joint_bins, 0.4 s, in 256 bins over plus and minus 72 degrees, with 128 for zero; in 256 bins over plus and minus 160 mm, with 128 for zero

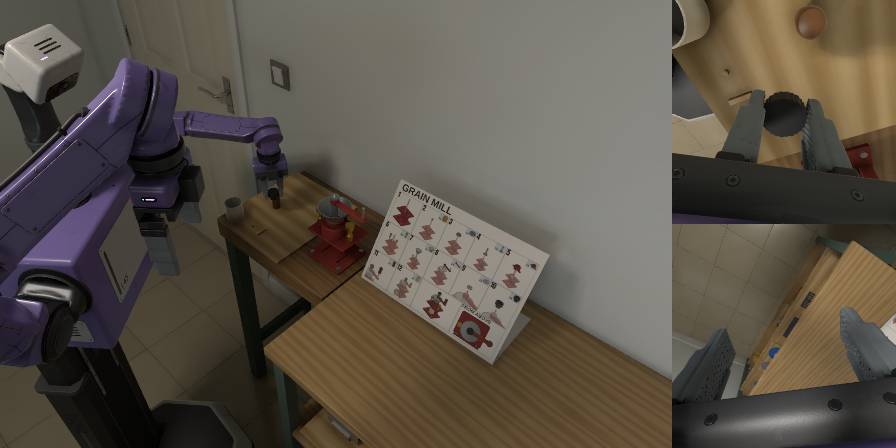R joints 170 39 55 85 39 -162 114, 354 -233 601, 0 0 -100, 0 100 0, 94. L joints 117 115 58 121 42 109 82, 324 498 119, 0 0 -100, 95 32 0, 34. Torso joints 841. Base. Camera 606 -742 1085, -6 75 -66, 100 7 -1

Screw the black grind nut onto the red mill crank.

128 128 128 128 128 128 128 255 142 100 121 120 142 130 171 71 128 128 128 128
